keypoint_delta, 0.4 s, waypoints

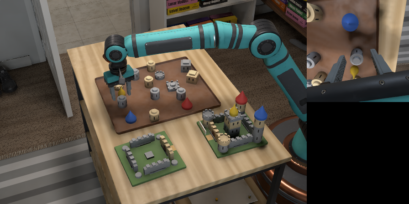R -169 1073 1270, 0 100 0, -89 0 -45, 56. Camera 1165, -2 66 75, 100 4 0

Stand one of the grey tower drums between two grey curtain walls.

R495511536498501502499500500
